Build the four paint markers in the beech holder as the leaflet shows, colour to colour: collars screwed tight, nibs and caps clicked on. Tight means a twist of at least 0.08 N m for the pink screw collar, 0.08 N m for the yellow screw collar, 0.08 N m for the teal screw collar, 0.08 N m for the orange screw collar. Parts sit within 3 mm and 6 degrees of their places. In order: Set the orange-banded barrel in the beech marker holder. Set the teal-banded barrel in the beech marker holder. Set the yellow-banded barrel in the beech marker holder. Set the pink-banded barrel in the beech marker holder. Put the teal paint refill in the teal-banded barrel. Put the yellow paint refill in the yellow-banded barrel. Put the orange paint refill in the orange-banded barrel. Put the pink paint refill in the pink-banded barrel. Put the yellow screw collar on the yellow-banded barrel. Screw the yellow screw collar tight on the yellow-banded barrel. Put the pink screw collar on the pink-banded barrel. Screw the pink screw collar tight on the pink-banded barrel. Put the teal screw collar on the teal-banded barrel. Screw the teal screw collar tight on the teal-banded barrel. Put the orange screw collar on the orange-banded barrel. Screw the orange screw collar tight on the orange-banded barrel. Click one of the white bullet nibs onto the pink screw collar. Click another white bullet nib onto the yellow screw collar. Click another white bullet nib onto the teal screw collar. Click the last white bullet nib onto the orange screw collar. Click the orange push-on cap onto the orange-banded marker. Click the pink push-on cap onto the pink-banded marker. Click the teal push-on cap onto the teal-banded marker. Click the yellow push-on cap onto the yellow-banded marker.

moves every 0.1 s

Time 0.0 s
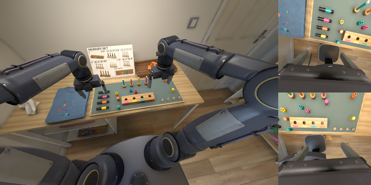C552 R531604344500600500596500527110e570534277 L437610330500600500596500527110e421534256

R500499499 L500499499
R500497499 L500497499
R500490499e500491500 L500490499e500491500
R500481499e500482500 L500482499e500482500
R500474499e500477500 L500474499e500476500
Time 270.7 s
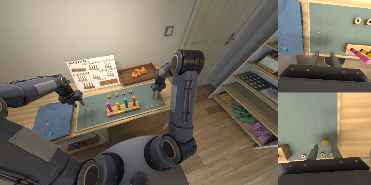C552 R540668375500600500596500528043e545551322 L397642330501600500596500528039e414540267

L490499497
hold
hold
hold
hold
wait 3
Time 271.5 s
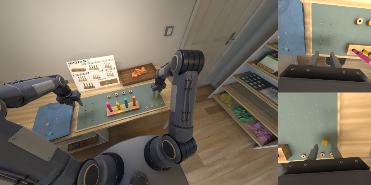C552 R540668375500600500596500528043e544551322 L395642330500600500596500528039e414540266

R501507500
R501515500 L501499499
R501521499e495512512
R501523499e495513513
R501518499e497511511
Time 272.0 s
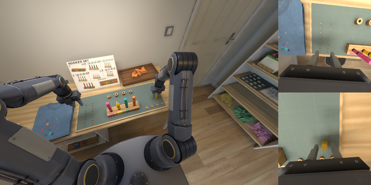C552 R541677375500600500596500528043e543555327 L395642330500600500596500528039e414540266

R500512499501500501473e499508507
R500506499e499504504
R500502499500500500500e499503502
hold
hold
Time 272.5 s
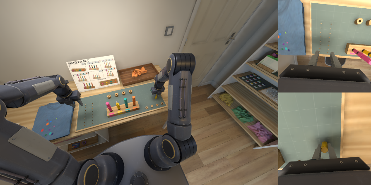C552 R541680375500600500596500528021e543557329 L395641330500600500596500528039e414540266

hold
R501500499500500500494
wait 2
R500490499
R498479498
R490464495
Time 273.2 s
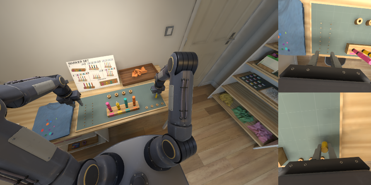C552 R540674374500600500596500528021e543555326 L395641330500600500596500528039e414540266

R480453491498500499500
R468449486496500499500 L500500499
R459451483495500499500
R454457480494500498500
R450460479493500498500
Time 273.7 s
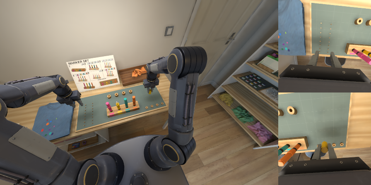C552 R521650367502600493596500528021e537543313 L395642330500600500596500528039e414540267

R447464478493500498500
R445466477494500499500
R444469476494500498500
R444473476494500498500
R442477475493500499500
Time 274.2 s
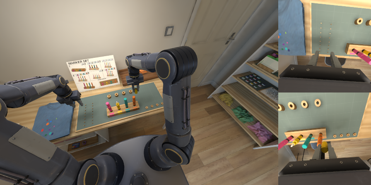C552 R492634356506598482596499528021e527541306 L395642330500600500596500528039e414540267

R441480475493500499500
R440485475494500499500
R441492475495499499500e463513498
R450505478 L501499499
R459516483499500500500
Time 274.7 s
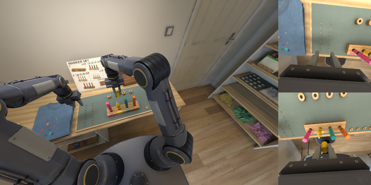C552 R463631344508596474596499528021e510546305 L395642330500600500596500528039e414540267

R477519490
R490517496
R499510499
hold
hold
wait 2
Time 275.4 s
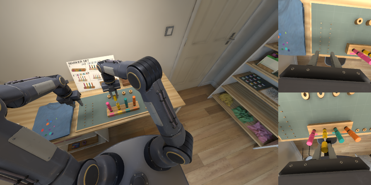C552 R458637342508596474596500528021e505550306 L395642330500600500596500528039e414540267

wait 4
R502499499
hold
R502499500
hold
hold
R502510499
R503520499499500500500
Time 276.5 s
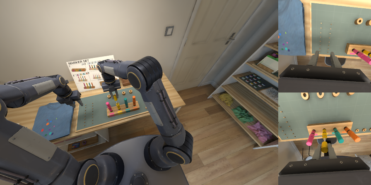C552 R459638343508596474596500528021e505550307 L395642330500600500596500528039e414540267

R502522500
R501516501
R501510500
R501506500
R501502499
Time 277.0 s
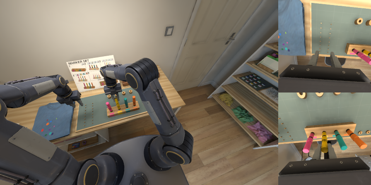C552 R459646343508596473596500528021e503553309 L395642330500600500596500528039e414540267

R501500497
R502499496
R503500495501500501500
R503500496506500502500
R502500496511500503500
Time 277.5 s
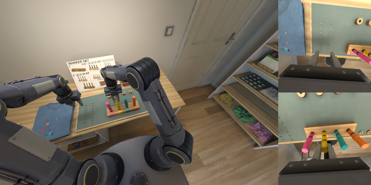C552 R460647341507597476596500528021e504551307 L395642330500600500596500528039e414540266

R501501496517500505500
R502502497520500506500
R501502498514500504500
R501502501
R501502502501500500500
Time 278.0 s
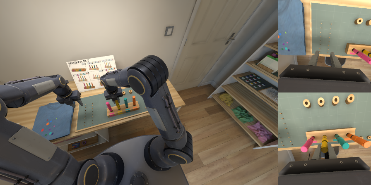C552 R459648341500600499596500528021e506544298 L395642330500600500596500528039e414540267

R501500501
R501499499
hold
hold
R501502499
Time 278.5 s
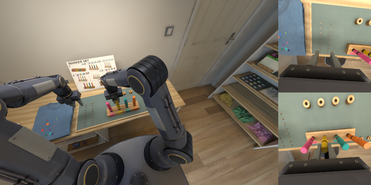C552 R459648341500600500596500528021e506544298 L395642330500600500596500528039e414540267

R501505499
R501507499
R501506500
R502507499
R502509499
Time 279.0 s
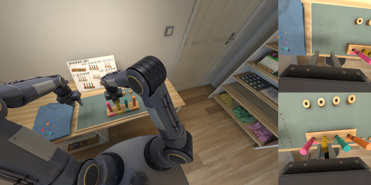C552 R459650342500600500596500528021e506545299 L395642330500600500596500528039e414540267

hold
R502508499
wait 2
R502503498
R502500498500500500521
R502499498
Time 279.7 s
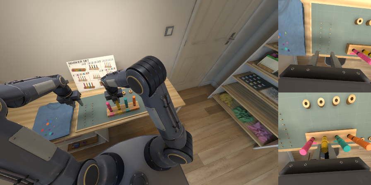C552 R459650341500600500596500528021e506545298 L395642330500600500596500528039e414540267

hold
hold
hold
hold
hold
hold
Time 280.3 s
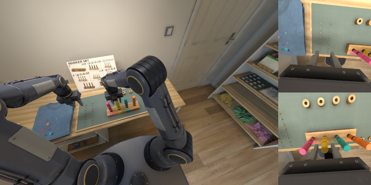C552 R459650341500600500596500528042e506545298 L395642330500600500596500528039e414540267

R501491500
R502482500500500500497
R506473501
R512470503
R525476509
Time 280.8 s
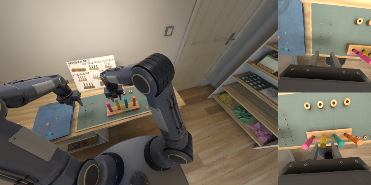C552 R462641342500600500596500528039e511541296 L395642330500600500596500528039e414540267

R540486515
R553494520
R559497523
R563500524
R561502523e526497506
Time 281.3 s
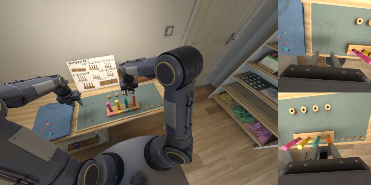C552 R484637351500600500596500528039e527537298 L395642330500600500596500528039e414540267

R562503524
R562503524
R562504523
R561504523
R554503521
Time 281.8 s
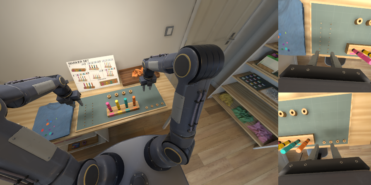C552 R519639364500600500596500528039e540537302 L395642330500600500596500528039e414540267

R548503518
R534501512
R521500507
R509499503
hold
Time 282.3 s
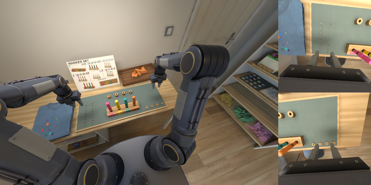C552 R535640371500600500596500528039e545539305 L395642330500600500596500528039e414540267

R500499499
hold
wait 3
R499500499
hold
hold
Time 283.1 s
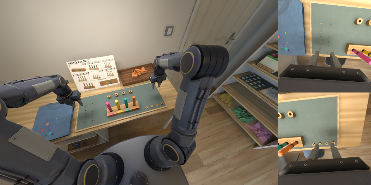C552 R534640371500600500596500528039e545539305 L395642330500600500596500528039e414540267

hold
hold
hold
hold
hold
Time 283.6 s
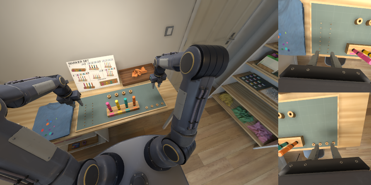C552 R534640371500600500596500528039e545539305 L395642330500600500596500528039e414540267

hold
hold
hold
hold
hold
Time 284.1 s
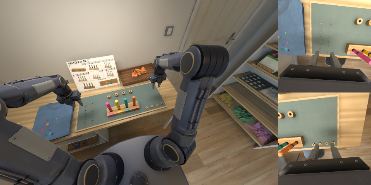C552 R534640371500600500596500528039e545539305 L395642330500600500596500528039e414540267

done
